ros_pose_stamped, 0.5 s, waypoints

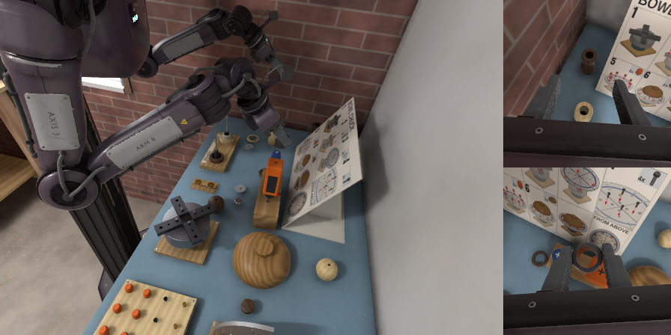R 458 -125 297, 61 11 -79, 19 -98 1, 33. L 524 242 320, 74 0 -67, 0 -100 0, 60. Base. Camera 294 -651 680, 13 73 -67, 99 -11 8
right_pose: {position: {x: 0.4577, y: -0.1250, z: 0.2970}, orientation: {x: -0.941, y: -0.093, z: -0.325, w: 0.028}}
right_gripper: {position: 0.0333}
left_pose: {position: {x: 0.5238, y: 0.2418, z: 0.3196}, orientation: {x: 0.914, y: -0.001, z: 0.406, w: 0.002}}
left_gripper: {position: 0.0596}
base: {forward: 0.0000, left: 0.0000, turn_left: 0.000}

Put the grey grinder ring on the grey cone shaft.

right_pose: {position: {x: 0.3626, y: 0.0397, z: 0.2621}, orientation: {x: -0.912, y: -0.249, z: -0.314, w: 0.085}}
right_gripper: {position: 0.0277}
left_pose: {position: {x: 0.5242, y: 0.2415, z: 0.3195}, orientation: {x: 0.914, y: -0.001, z: 0.406, w: 0.001}}
base: {forward: -0.0001, left: 0.0001, turn_left: 0.000}
